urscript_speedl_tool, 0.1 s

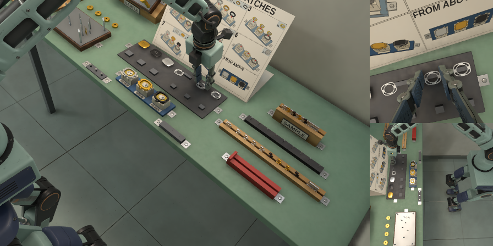R 143 759 788, 14 98 16, 75 0 -66, 32. Base. Camera 1616, 8 78 62, 99 -11 0

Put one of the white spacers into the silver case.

speedl(in_tool([0.009, -0.004, -0.030, 0.00, 0.00, 0.00]), a=5)
rq_move(201)
set_base([0.000, 0.000, 0.00])
